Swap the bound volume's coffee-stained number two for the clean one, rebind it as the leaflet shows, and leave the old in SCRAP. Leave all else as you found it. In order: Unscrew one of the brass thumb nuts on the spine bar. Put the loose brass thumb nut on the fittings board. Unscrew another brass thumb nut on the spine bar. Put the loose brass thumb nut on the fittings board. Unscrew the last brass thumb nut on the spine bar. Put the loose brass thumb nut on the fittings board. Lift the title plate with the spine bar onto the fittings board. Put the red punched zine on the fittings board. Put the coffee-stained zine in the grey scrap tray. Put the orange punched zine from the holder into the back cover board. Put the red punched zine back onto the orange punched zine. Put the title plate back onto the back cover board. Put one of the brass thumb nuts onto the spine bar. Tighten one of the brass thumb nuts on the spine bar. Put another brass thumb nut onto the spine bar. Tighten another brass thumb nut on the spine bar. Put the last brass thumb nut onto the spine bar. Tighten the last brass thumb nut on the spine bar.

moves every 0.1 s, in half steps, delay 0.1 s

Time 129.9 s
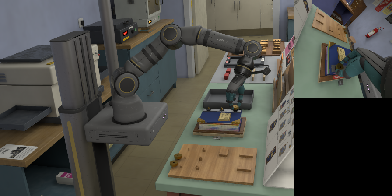C519 R571627566500600500421500439009t513524604i513555605m505536558e519564610

R500498500500352500500
R500498500500352500500
R500498500500352500500t500513496m500500498
R500498500500354500500
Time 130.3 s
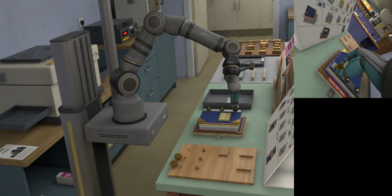C519 R571627566500600500487500401009t513523604i514554605m505536555e503550612

R498498502500356500500
R498500502502362500500m500501499
R498500502500380498500
R500498498500400498500
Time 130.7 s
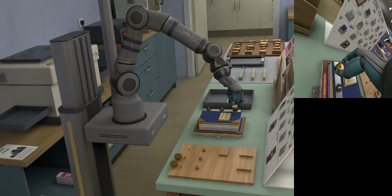C519 R571627566499600500561501421009t513524604i514555605m505537554e488542604

R500498496500416496500e476496459
R500498496500422498500
R500498496500422498500e494502454
R502498496502418500500
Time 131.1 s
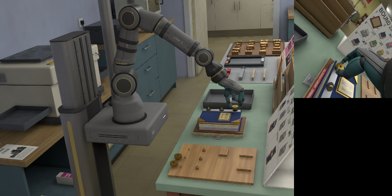C519 R571627566499600500592501462009t513525604i513555605m505537553e483541598

R502498496502414498500
R504496498504398498500
R504496498504380498500e531526421
R504496498506364498500
